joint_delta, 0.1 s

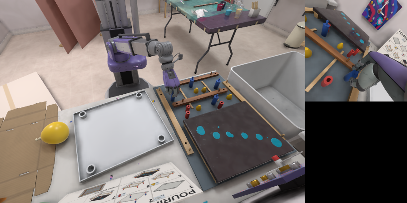R joints -24 110 164 -10 -75 16, 710 276 70, 0 0 -100, 99 13 0, 20, tips 15 30 122, 24 65 123, 6 65 123, -9 31 78, -19 32 71. Torso joints 347. Base. Camera 1220 81 639, -64 10 -76, 19 98 -3

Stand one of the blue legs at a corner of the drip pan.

R500494497500506501489t501510496i499494499m500495497r500499496l501499497
